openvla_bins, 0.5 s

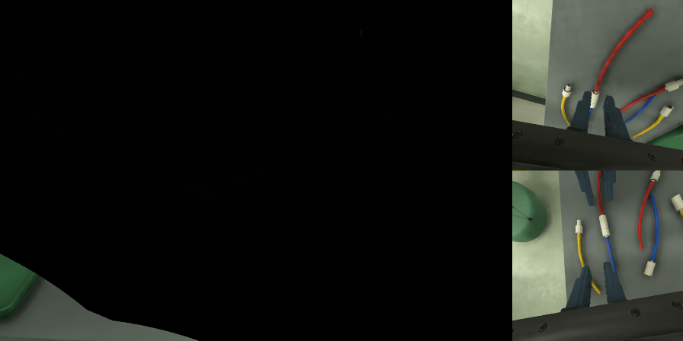R -49 -32 697, 1 99 15, -99 3 -13, 19. L -61 53 604, -9 65 76, -99 2 -13, 19. Camera 391, 4 -87 -48

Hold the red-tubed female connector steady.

128 128 128 128 128 128 45 128 128 129 129 129 127 45
